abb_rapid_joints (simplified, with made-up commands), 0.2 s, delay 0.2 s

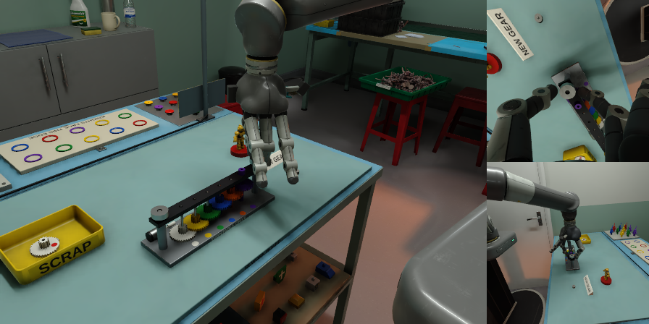R joints 55 62 80 109 -91 86 -134, 571 -1 116, 0 0 -100, -92 38 0, 35, tips 0 -31 176, 30 123 159, 0 28 178, -30 125 157. Torso joints 733. Base. Camera 34 471 493, 68 -55 -49, -62 -79 3
MoveAbsJ [55.0,62.1,80.2,109.3,-90.8,86.4,-134.5], v10, fine, tool0;
g_MoveTo 35.4;
Set_thumb [0.0,-30.5,175.9];
Set_index [30.3,122.8,158.8];
Set_middle [0.0,28.2,178.4];
Set_ring [-30.3,124.8,156.6];
Set_torso [733.0];
Set_base [0.0,0.0,0.0];

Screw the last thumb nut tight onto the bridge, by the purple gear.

MoveAbsJ [54.9,61.6,79.7,109.2,-90.1,85.8,-158.8], v10, fine, tool0;
g_MoveTo 24.7;
Set_thumb [0.0,-25.5,176.0];
Set_index [30.3,125.3,156.4];
Set_middle [0.0,23.4,178.5];
Set_ring [-30.3,123.8,157.6];
